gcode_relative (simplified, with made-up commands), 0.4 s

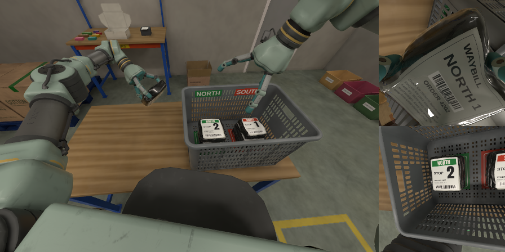R 488 -113 1074, 15 32 -93, -39 -85 -36, 142, tips 0 -96 138, 83 48 138, -83 48 138. L 563 249 954, -33 -71 -63, 82 -54 18, 107, tips 0 65 146, 52 -30 146, -52 -30 146. Base. Camera 103 11 1312, 63 9 -77, 14 -99 0

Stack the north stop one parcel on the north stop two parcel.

T1 G91 G1 X-22.4 Y59.8 Z29.2 A5.1 B-10.1 C11.3 S142.1
T2 G91 G1 X-16.9 Y-4.6 Z47.4 A-8.1 B13.4 C3.8 S92.0
